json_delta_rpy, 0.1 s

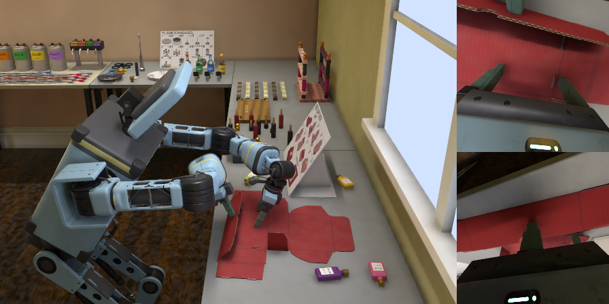R 466 47 50, 40 1 -92, -1 100 0, 0. L 563 94 17, -40 0 -92, -1 100 0, 110. Base. Camera 674 -1495 1010, -12 90 -42, 99 13 -2

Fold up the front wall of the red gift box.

{"right": {"position": {"x": 4.4, "y": 0.4, "z": -8.4}, "rotation": {"roll": -0.4, "pitch": 0.8, "yaw": -0.1}}}
